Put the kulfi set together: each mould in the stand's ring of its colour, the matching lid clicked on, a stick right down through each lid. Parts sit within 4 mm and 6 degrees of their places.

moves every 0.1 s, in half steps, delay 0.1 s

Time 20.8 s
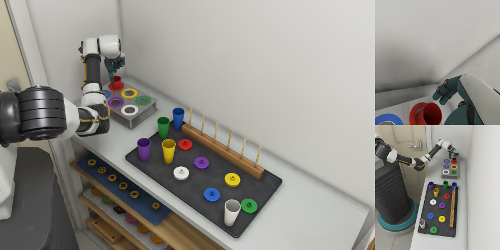C542 R429709553500600501490499599056t515511624i524582626m507582625r490541565l478540558e430684453

R488494470r500499501
hold
R498498497l501499501
hold
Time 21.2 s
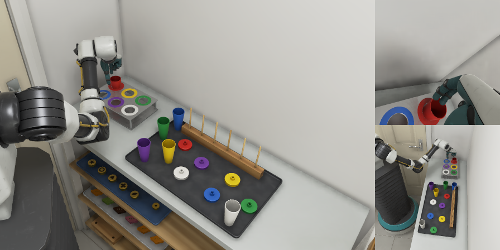C542 R427708547500600500489500599056t515511624i524582626m507582625r490540566l478540559e430688449

hold
B497501494
B491503482
B484506468
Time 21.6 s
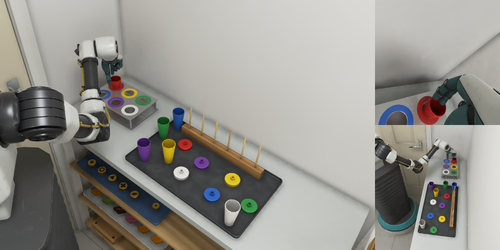C542 R431708545500600500492500600056t515511624i524582626m507582625r490540566l479539560e432689446

B477509455
B472511444
R497494495 B468513436
B466514431
